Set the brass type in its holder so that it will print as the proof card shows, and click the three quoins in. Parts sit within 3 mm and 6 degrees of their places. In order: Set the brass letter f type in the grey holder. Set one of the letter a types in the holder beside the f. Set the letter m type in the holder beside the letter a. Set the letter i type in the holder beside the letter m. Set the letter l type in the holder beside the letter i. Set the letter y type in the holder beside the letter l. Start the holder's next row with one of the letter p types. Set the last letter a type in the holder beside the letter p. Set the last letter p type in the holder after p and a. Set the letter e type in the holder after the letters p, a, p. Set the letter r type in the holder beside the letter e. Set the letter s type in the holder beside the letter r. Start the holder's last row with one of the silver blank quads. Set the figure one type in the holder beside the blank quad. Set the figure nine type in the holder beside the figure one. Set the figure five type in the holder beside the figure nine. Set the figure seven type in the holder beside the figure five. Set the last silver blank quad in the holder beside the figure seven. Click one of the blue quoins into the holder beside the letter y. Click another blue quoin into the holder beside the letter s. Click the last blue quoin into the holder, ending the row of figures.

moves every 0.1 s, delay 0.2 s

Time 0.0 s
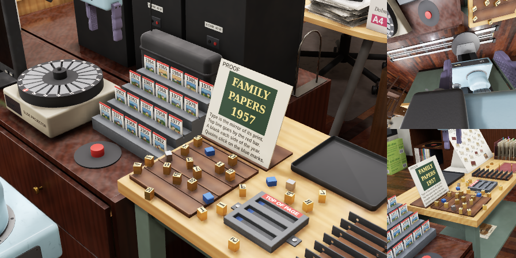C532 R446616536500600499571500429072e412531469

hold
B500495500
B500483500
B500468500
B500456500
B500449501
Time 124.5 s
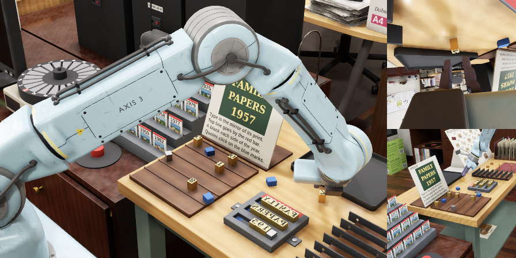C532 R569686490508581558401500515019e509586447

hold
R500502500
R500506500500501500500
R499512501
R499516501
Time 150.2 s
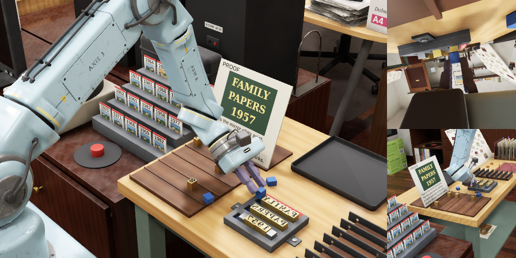C532 R532686485557558442571500570016e476582492

R500509500e504507501
R501506500e503505501
Re501503501
R501502500
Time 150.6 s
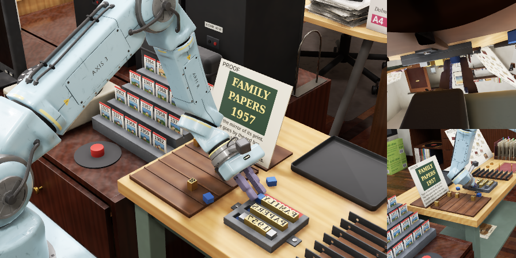C532 R532690484558557442571500570016e477585492

R500502500500499500500
hold
hold
R501504499
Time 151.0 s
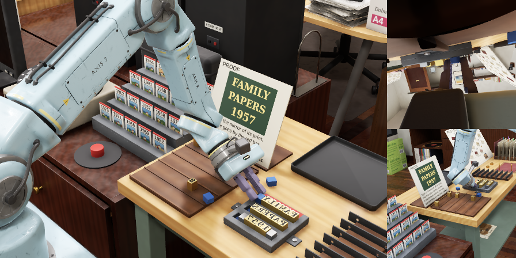C532 R531690484558557442571500571016e477585493

R502507499
R502509499
R502510498
hold
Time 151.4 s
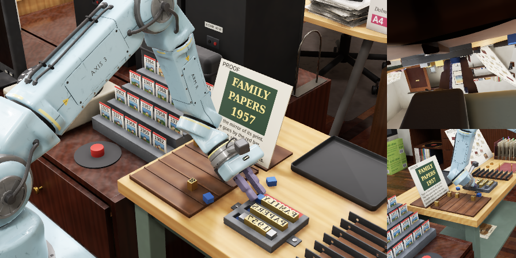C532 R531690484559556442571499571016e477585493

hold
R502506499
R501503500
R501501500
R500498500
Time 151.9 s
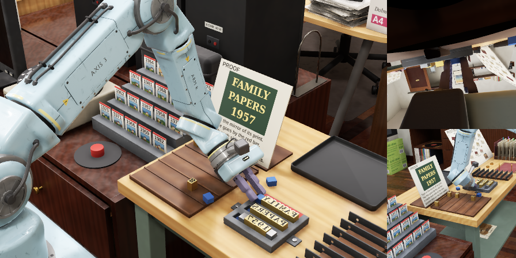C532 R531690484559556442571500571016e477585493

hold
hold
R500498500500500500510
R500498500500500500507
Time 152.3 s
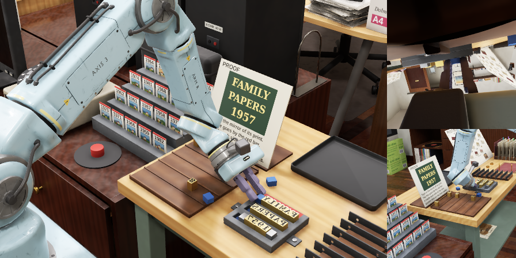C532 R531690484558558442571500571016e477585493

hold
hold
hold
R500498501
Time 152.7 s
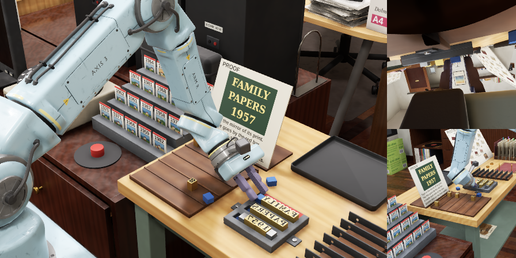C532 R531689484558558442571500571023e477584492

R499495500
R499490500500502500500
R498487500501505501500
R496489501505514504500
R492492502510525507500
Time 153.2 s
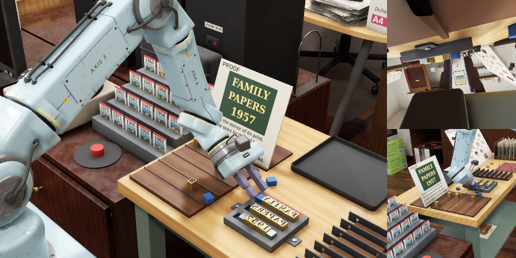C532 R531686484556558441572500569023e476581491

R489496504516537508500e526495472
R486499505520545507500
R486500505523548505500
R487500506524549501500
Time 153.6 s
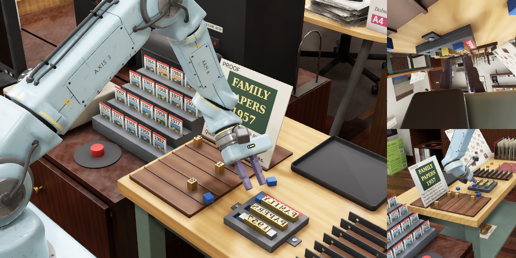C532 R527683486523573436595499533023e486579480

R488500506524550496500
R488501506522550492500
R487500506520551488500
R488500505518550485500
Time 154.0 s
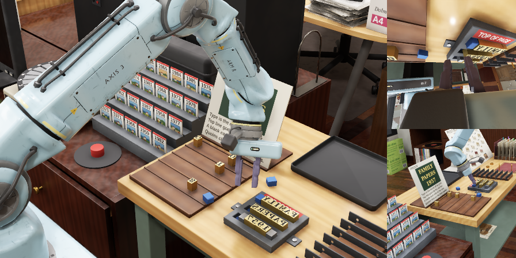C532 R521684488486592463592498460023e493573465

R489500505515548483500
R491500503510544482500
R492500503506540483500
R492499503503535485500
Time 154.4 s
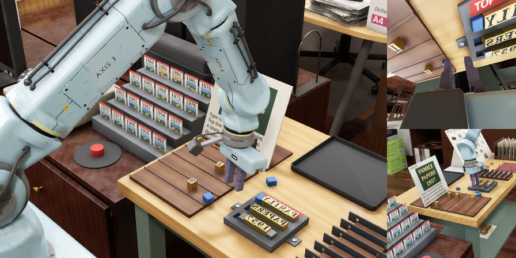C532 R517684490494600496541499409023e486562462

R493500502501532485500
R493501501499530486500
R494501501497530487500e458508545
R494502501496530487500e458513544
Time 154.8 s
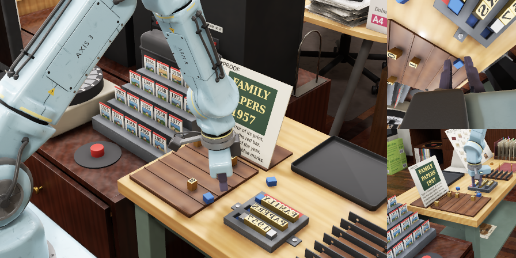C532 R513684491517598497490499401023e469560477

R493502502494532486500e457519545
R492503501491535486500
R492504501489537487500
R492505501489533489500
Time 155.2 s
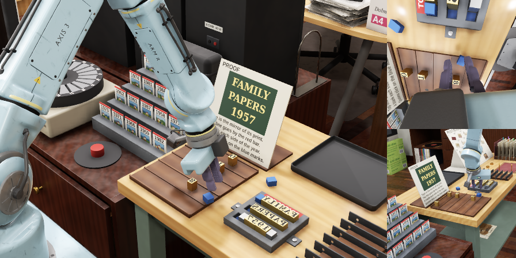C532 R511684491532593479445500416023e450568496

R494504500490525493500
R496503499494515496500
R498503500
R500501500499501500500
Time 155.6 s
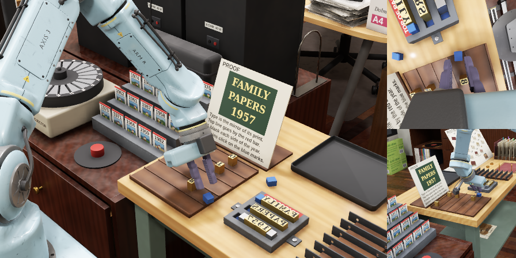C532 R508686491530583452415500448023e439581508

hold
hold
R500501499
R501503499
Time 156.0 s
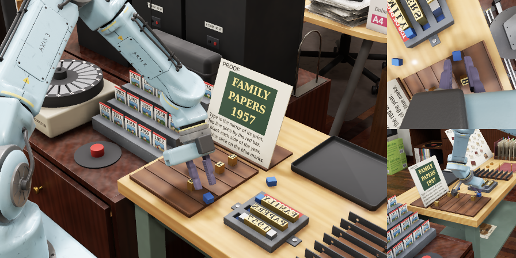C532 R508686491529582450413500450023e439582509

R501506499
R501509500
R500510500
R500510500
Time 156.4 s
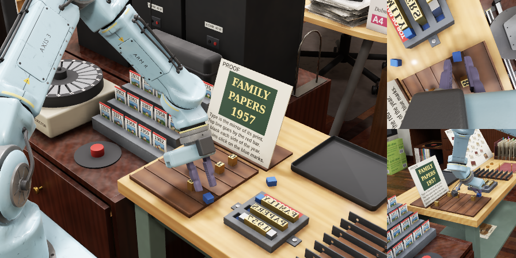C532 R508688491529582450414500450023e440584510

R499507500
R499503500500500500477
hold
hold
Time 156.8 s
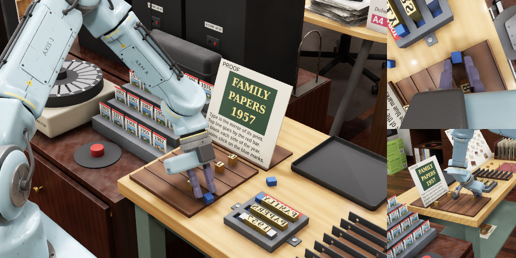C532 R508691491529582450414500450023e441586511

hold
hold
hold
hold
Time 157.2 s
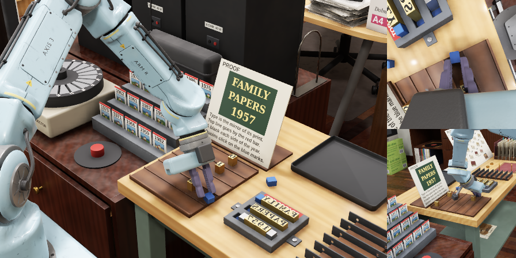C532 R507691491529582450414500450016e440586511

R500498499
R500494499
R500485500501499500500
R500478500502496501500
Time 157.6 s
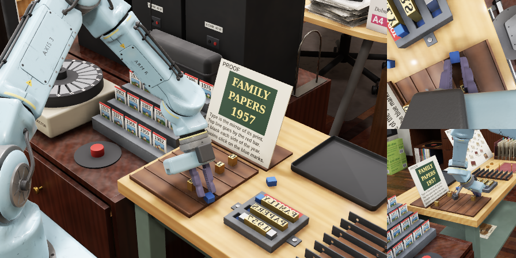C532 R508690491529582450414500450016e440585510

R502478499505486504500
R505483498508476507500
R506490497510469510500
R506497498511466512500
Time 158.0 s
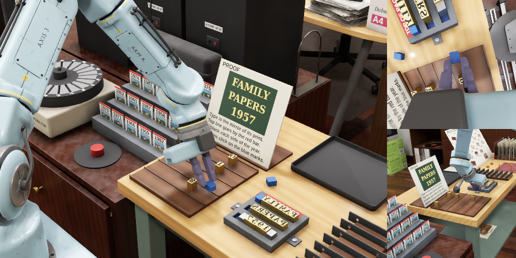C532 R509682490533587463426499433016e442572502

R505499498510465513500e545470452
R505499497507467514500e544479453
R505499497504469514500e543486454
R505499497503470513500e541491455
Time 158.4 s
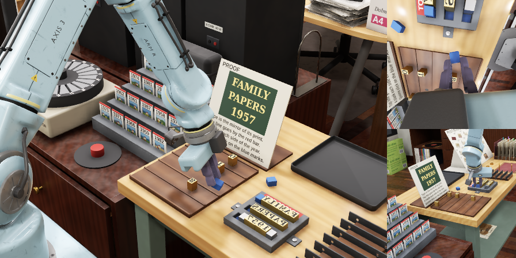C532 R511681489526596490468499405016e460559483

R505499497502469514500e538496459
R505500497500468515500e536502463
R505501497498467515500e534507467
R505500495494461517500e531513476
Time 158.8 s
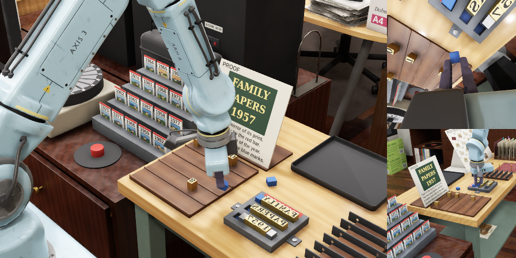C532 R513681488506600500514499401016e477557466

R507500493490454519500
R508501493486452519500
R508501492483451516500
R508500492480450512500
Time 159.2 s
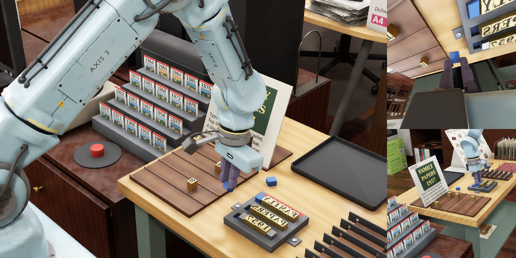C532 R516681486484597482572499430016e489565460

R509500492478450509500
R509501492476450504500
R510502491476450499500
R510503491477451495500
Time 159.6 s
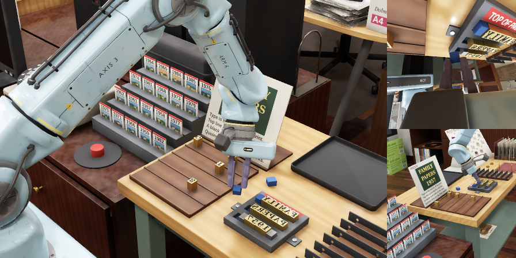C532 R520681482499583445600500498016e487572473

R510504492478453492500
R508503495484463491500
R505503497490473493500
R503503498495485496500
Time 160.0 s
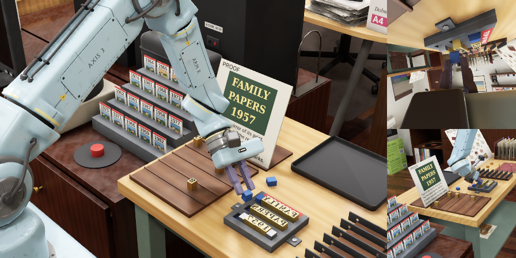C532 R524682479547562438580500560016e474575489

R500502499498494498500
hold
hold
hold
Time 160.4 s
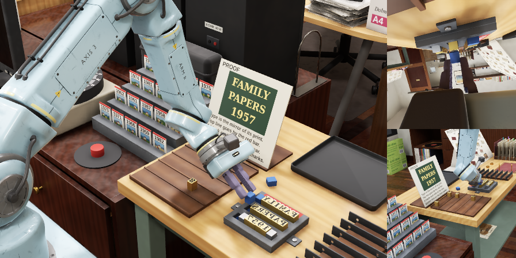C532 R525683478558557442571500571016e471577492

R500500500
R500502500
R500505500
R500508500
R500509500
R500510500
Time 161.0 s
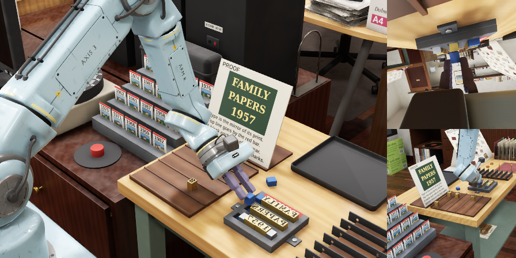C532 R525685478558557442571500571016e471578493

R500510500
R500509500
R501506500
R501503500e504502499
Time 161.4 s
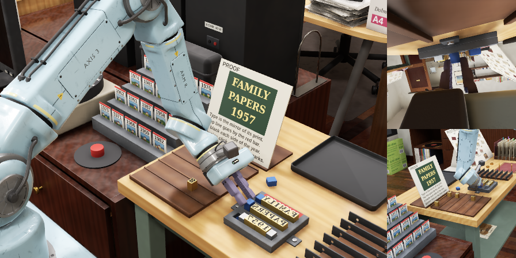C532 R525689478558557442571500571016e472582494

Re504501498
hold
hold
hold
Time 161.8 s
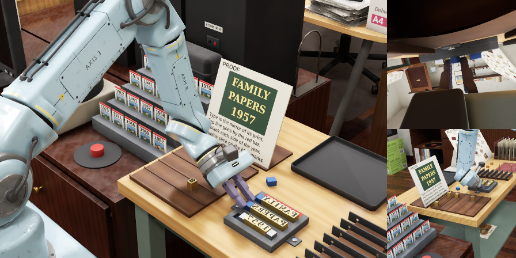C532 R525689478558557442571500570016e473582494

R501505499
R501507499
R502509498
R502510498
hold
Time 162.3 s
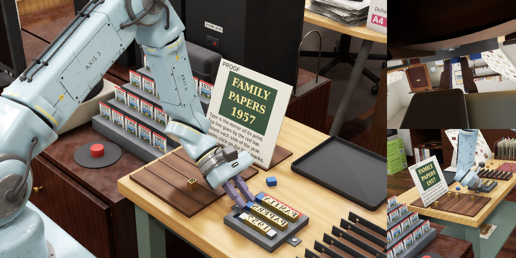C532 R525690478559556442571499570016e473583495

hold
R501506499
R501504500
R500501500
R500499500
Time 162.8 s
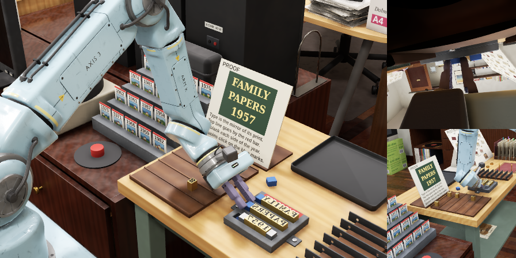C532 R525690478558556442571500570016e473583495

R500498500
hold
hold
R500498500500500500510
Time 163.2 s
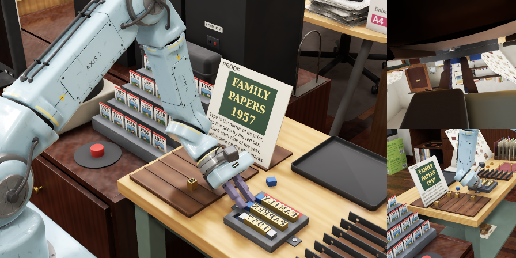C532 R525690478558558442571500571016e473582494

R500498500500500500507
hold
hold
R500499501
R499497500
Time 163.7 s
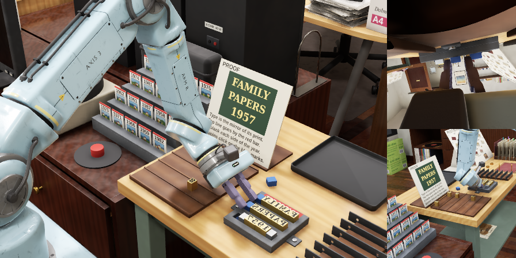C532 R525689478558558442571500570023e473582494

R499493500
R500488501501500500500
R502487504503503503500
R505490509507506507500
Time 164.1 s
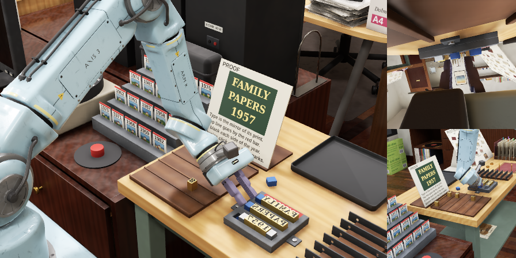C532 R525686478558558442571500571023e472579493

R508494514512510510503
R511498520517513513500
R513500523520515514500
R513500524522515513500
